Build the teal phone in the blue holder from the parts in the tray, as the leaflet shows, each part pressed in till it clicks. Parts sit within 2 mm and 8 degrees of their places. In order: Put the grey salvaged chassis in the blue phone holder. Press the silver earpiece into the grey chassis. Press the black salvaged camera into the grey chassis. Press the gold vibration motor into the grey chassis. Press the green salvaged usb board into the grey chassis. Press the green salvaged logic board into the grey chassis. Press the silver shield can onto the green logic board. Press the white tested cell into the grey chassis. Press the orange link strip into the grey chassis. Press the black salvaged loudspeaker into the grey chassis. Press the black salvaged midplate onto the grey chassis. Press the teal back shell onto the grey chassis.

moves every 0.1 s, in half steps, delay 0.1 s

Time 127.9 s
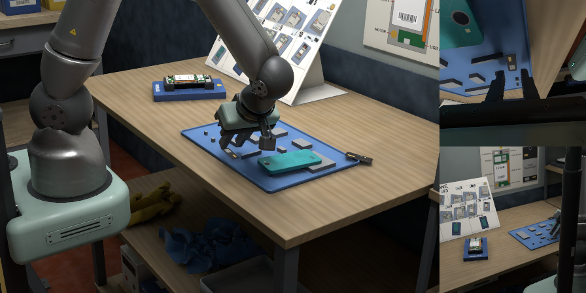C525 R504631527472579555409495460025e462517509

R498516505
R499512503
R499508503
hold
R500502500
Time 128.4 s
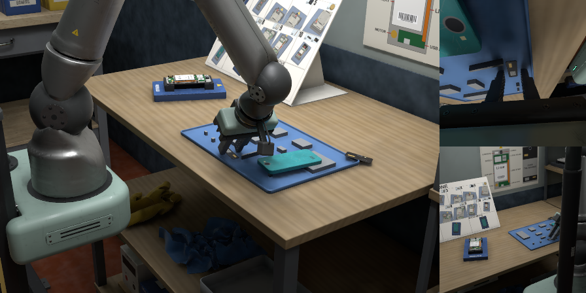C525 R503634528472579554409495460025e464517510

R500502500500500500494
hold
R500500500500500500494
hold
R500500500500500500495
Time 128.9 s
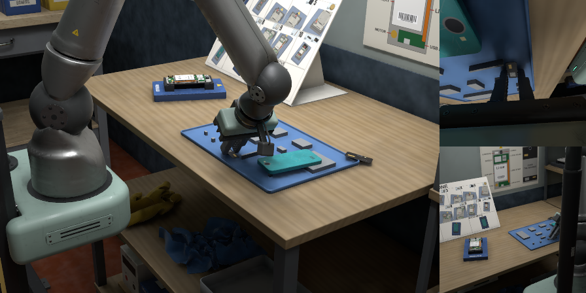C525 R503634528472579554409495460015e464518510

hold
R500500500500500500495
R500500500500500500504
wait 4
R500480500
R499456503
R491444525500502500500
R479444551500504500500
R470458576499506498500
